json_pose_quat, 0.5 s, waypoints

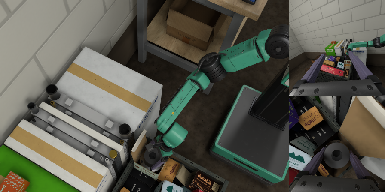R 529 -427 601, 32 -26 -91, -69 -72 -4, 74. L 415 98 1013, 40 -91 -11, -92 -39 -11, 80. Camera 819 -305 1878, -37 -20 -91, -49 87 1
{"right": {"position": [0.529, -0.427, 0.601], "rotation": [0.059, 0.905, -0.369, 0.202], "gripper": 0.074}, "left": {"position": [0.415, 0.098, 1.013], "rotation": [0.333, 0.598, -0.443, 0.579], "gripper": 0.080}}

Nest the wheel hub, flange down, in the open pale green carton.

{"right": {"position": [0.530, -0.427, 0.573], "rotation": [0.059, 0.905, -0.369, 0.203], "gripper": 0.063}, "left": {"rotation": [0.333, 0.597, -0.443, 0.580]}}
